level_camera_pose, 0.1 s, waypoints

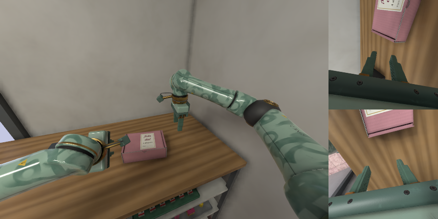R 66 301 447, 0 100 3, -18 -3 98, 60. L -210 322 316, -12 66 74, 10 75 -65, 31. Base. Camera 483, 0 44 90, 100 0 0
R516575362500600503482497598060 L448581329488566574510575435031 B500500500

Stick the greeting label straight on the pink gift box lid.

R517575362500600502483498598060 L448580329487566574511575435031
